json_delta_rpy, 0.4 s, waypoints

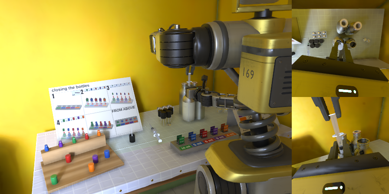R 618 12 948, 99 11 2, 11 -99 0, 15. L 622 12 1029, 34 2 -94, 4 -100 0, 16. Base. Camera -532 367 1293, 94 -9 -31, -11 -99 -4

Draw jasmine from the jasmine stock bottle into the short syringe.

{"right": {"position": {"x": -0.8, "y": -0.9, "z": -4.2}, "rotation": {"roll": -0.3, "pitch": 1.3, "yaw": 0.4}, "grip": 0.00}, "left": {"position": {"x": 0.3, "y": -0.3, "z": 1.1}, "rotation": {"roll": -0.2, "pitch": -0.1, "yaw": 0.0}, "grip": 0.08}, "base": {"forward": 0.1, "left": 0.0, "turn_left": 0.0}}
